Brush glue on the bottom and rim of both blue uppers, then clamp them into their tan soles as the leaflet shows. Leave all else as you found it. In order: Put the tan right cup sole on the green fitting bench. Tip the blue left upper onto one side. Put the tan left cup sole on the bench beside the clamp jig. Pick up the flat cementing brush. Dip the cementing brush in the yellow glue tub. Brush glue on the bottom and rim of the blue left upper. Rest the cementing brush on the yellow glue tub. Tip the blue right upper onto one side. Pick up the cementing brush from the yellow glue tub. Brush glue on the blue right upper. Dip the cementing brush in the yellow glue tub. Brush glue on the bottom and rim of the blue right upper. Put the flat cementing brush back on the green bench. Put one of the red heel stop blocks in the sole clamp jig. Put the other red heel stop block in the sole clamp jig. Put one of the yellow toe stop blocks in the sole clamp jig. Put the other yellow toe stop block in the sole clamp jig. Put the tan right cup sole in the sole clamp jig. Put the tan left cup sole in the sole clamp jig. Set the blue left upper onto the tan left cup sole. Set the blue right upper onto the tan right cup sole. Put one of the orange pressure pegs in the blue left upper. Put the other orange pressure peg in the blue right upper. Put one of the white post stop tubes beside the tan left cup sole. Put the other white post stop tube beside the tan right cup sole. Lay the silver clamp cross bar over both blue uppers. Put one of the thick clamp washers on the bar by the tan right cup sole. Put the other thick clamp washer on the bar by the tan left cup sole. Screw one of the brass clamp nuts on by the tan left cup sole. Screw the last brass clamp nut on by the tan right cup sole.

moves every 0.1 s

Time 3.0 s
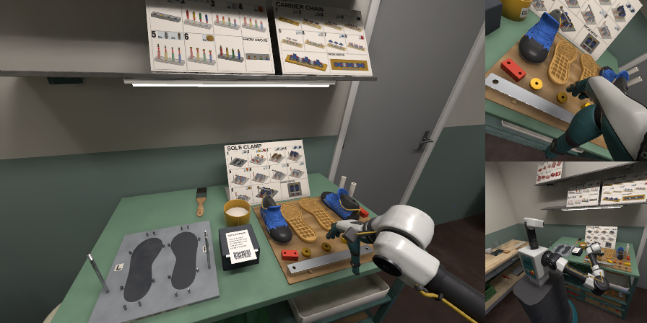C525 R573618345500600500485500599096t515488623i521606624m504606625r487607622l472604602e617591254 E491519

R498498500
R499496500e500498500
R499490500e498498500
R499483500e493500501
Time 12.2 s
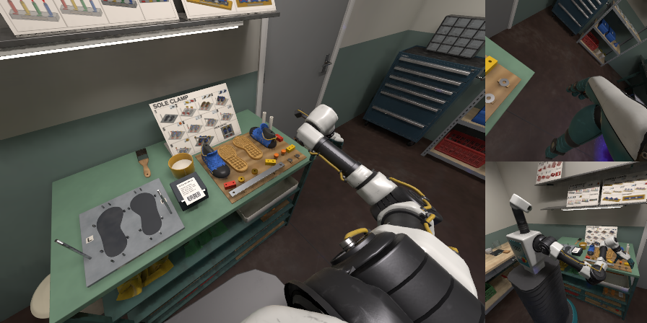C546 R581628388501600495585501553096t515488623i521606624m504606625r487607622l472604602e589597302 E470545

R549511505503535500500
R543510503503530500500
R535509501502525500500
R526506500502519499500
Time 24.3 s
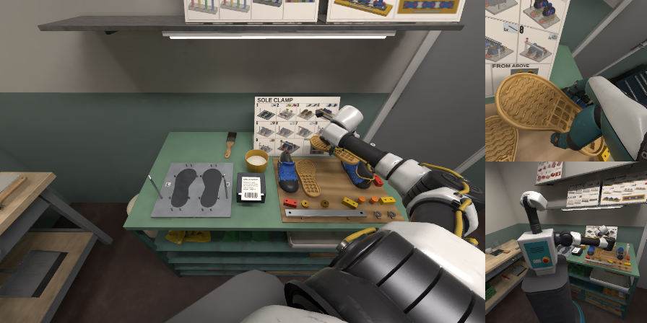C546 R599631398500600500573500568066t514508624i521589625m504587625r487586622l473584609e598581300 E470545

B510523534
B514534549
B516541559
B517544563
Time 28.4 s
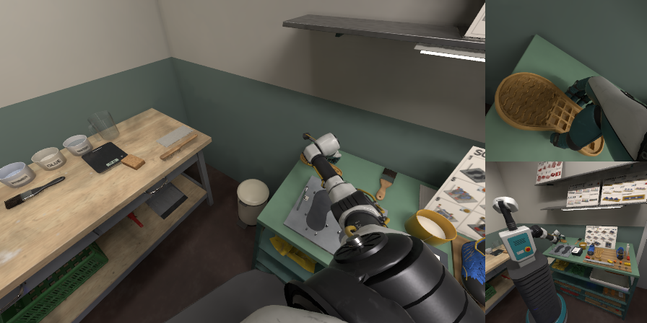C546 R597664406500600500574500567066t515507624i521589625m504587625r487586622l473584609e571609308 E470545

hold
hold
R499498499
R499500498
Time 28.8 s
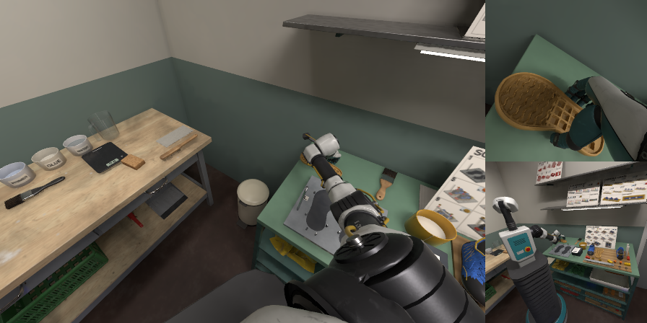C546 R597664406500600500574500567066t515507624i521589625m504587625r487586622l473584609e570609308 E470545

R499501498
R500502498
R500502499
R500502499
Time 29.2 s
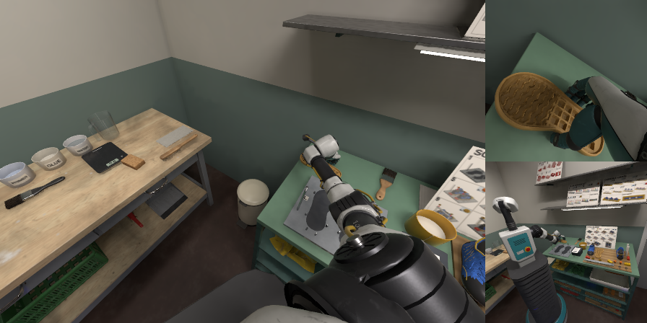C546 R597666406500600500574500567066t515507624i521589625m504587625r487586622l473584609e570609308 E470545

R499498499
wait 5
Rt500530496i499483500m501491499
Rt500515499i499492500m501496499r500498500
Rt500499500i500501500m499500500r500501500
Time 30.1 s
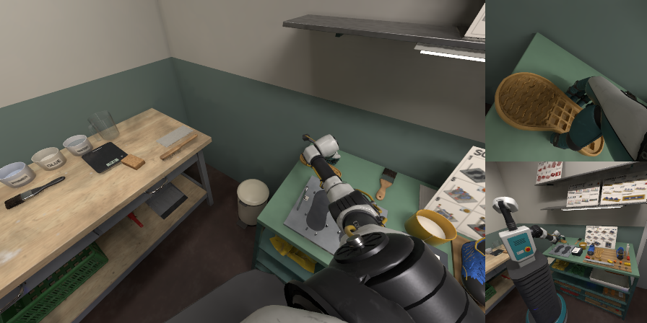C546 R597666406500600500574500567067t515506624i520590625m504588625r487586622l473584609e569609308 E470545

Rt500498500i500502500m500502500r500503500l500503500
Rt500496500i501504500m500504500r500504500l500505500
R499497498t500489500i500507500m500510500r500510500l500511498
Ri500508500m500508500
Rt500495500i500503500
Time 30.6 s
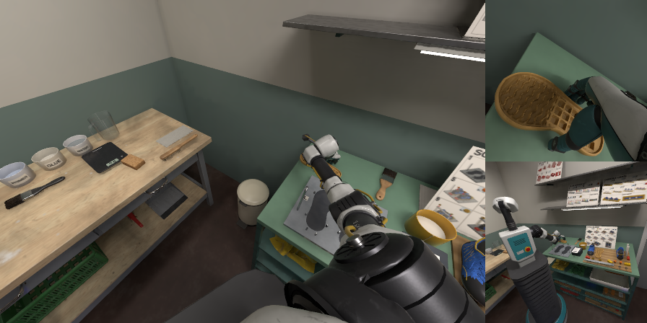C546 R597665406500600500574500567086t515496624i521597625m504596626r487595622l472594607e570609308 E470545

Rt500501500l500503499
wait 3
R500497499
R499488499
R499476499
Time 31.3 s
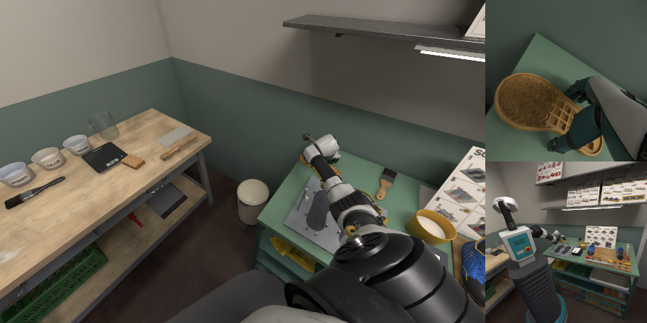C546 R597664406500600500574500567085t515497625i521597626m504597626r487597622l472597606e570609308 E470545

R487467499498502500500
R469465500495506501500
R453467500494508502500
R444468500494510504500
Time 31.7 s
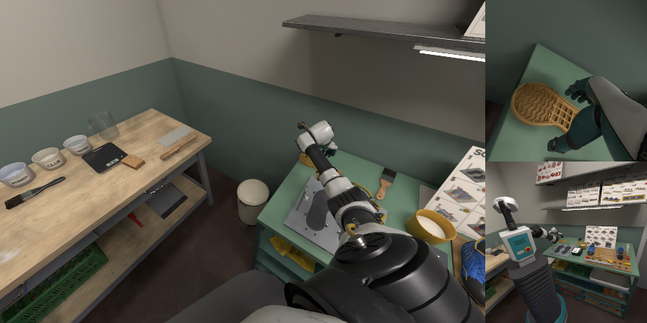C546 R586651406498600496578504562085t515497625i521597626m504597626r487597622l472597606e567608311 E470545

R442471497496510504500
R440473496499509503500
R439477494501508500500
R438479493504509497500
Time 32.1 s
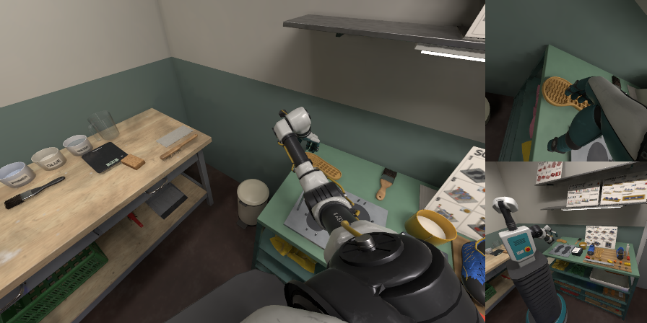C546 R562641405494600494586508551085t515497625i521597626m504597626r487597622l472597606e551610316 E470545

R439480493505509496500
R440480494504510496500
R449481496502509497500
R460484497500507498500
